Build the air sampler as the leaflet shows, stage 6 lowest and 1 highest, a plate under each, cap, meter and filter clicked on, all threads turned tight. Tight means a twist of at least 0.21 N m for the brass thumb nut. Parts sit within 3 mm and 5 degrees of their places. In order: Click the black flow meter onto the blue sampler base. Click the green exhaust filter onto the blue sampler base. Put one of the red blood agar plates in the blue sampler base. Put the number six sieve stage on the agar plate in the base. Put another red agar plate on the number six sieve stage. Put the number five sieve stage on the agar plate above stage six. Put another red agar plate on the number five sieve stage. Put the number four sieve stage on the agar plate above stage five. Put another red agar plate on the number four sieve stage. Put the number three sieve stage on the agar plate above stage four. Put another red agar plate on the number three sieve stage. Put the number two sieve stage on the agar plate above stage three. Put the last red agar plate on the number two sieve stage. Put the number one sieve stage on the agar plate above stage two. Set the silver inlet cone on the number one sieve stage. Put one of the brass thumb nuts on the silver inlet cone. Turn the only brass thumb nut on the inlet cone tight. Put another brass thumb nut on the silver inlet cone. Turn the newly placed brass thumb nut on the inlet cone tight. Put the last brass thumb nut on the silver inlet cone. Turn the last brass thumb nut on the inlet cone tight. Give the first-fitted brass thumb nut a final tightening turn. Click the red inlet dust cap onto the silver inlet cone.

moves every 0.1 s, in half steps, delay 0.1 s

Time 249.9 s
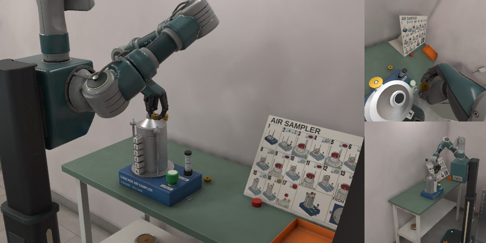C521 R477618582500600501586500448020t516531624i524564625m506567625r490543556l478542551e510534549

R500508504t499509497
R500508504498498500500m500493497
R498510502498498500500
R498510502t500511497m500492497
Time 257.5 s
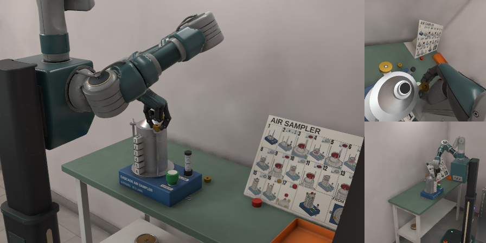C521 R478628583501600500596499474019t516531623i523563625m506567625r490540564l479539558e515545552

R496498498500524500500t501521493r500500497e496498504
R496498496500566502500i499491497m500487495l500500498
R496498496500600502500t501520493r500500497l500500498
R496498496500610502500e506516502
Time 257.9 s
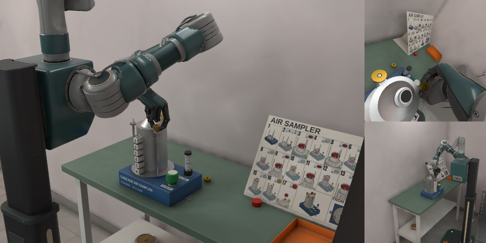C521 R478628583500600500589500454018t516531624i523563625m506566625r491540561l479539555e514545553

R494498496500612500500t501521493i498490497r500500497l500501498
R494498496500612502500
R494498496500612502500t500519493r499501498l500501498
R492498497500614502500t498518494i498490497m500488496e531512458
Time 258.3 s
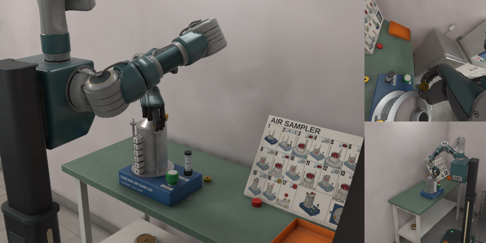C521 R479628583500600500520500402018t517532624i524563625m506566625r491540558l479540553e517548552

R492500497500614502500t498517494i498491497m500489496l500501499e534508445
R492498499502612502500i498492497r500502499l500501499e537508433
R492498499502612502500t497516494m499490496e537508423
R492498501500612502500i499493498
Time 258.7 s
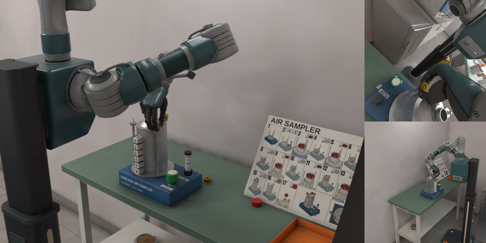C521 R479628582500600500451500413019t517530624i524563625m507566625r490541557l478541551e524550541

R492498501500614502500t497518494r500501499
R492498503502614500500t498521493i499492498m500490496
R492498503502612500500t499523492m500489496e526520392
R492498505502612502500t499522492e522532390
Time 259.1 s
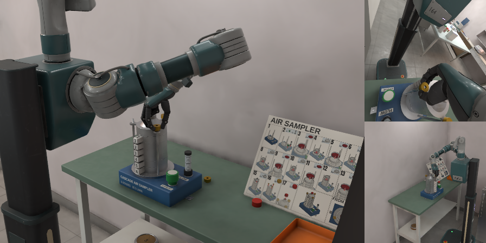C521 R478629581501600499401501485019t516530624i524562625m506565625r490543556l478542551e530551523

R494498504502608502500m499490496e511518399
R494498504504598500500t499521493i498494498
R494498506504586500500t499516495i499495498m499492497
R496498506502556500500t500506498i500498499m500497499
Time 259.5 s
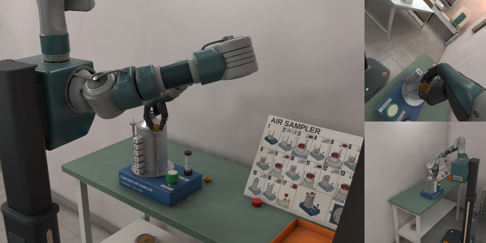C521 R478629581501600499417501555019t516530624i524561625m506565625r490543556l478542551e532553504

R496496506502524500500t501500500i500501500m501501500e499498482
Rt500499500i500502500m501502500
R498498502502496500500i500503500m500503500e507526487
R498500500502464500500t499500499i500503500m500503500e516554499
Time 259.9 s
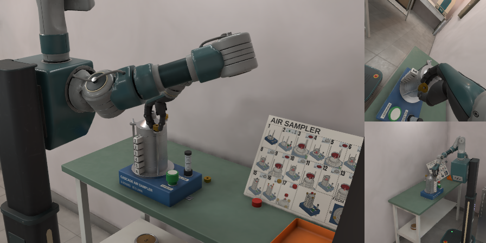C521 R478628582500600499427501569024t517526625i524563625m507566625r490543556l478542551e531550500

R498500500500430500500t499497499i500506500m500505500r500500501l500500501e518564529
R500500500500406500500t498494500i500508501m500506500r500500503l500499503
R498500500500398500500i500507501r500499504
R496498500500396500500r500498507l501498506
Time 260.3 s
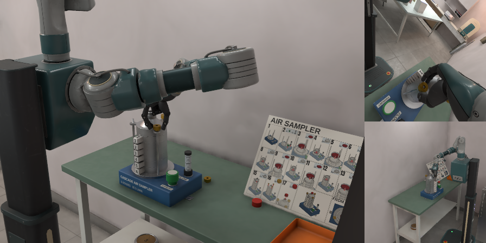C521 R478629582500600500403500524034t516522624i524570625m507572625r490543558l478541553e534560506

R496498498500396500500t500499500r500499504l500499504
R496500498500394500500r500501504l500500503
R498500500500396498500r500500502l500500502
R498500500500396498500e472490588
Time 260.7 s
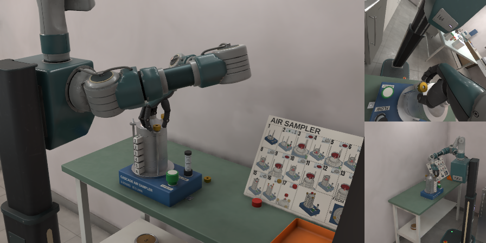C521 R478628582500600500409500459038t515520624i524573625m507574625r490541563l478540557e532562525

R498500500500396498500r500499501e466478583
R496500500500396498500r500499501l501500501
R496498500500396498500r500499501
R498500500500396498500e466482555
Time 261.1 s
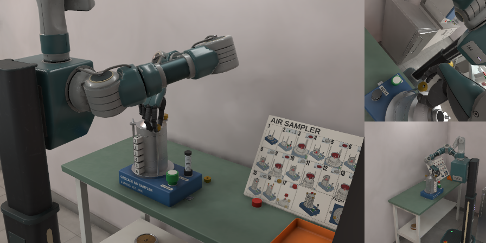C521 R478628582500600501471500404038t515520624i524573625m507574625r490541565l479539559e526559542

R498500500500398498500r500500501e461460547
R496498500500398498500e456438537
R494498500500396500500e462448527
R496500500500396500500e473462514
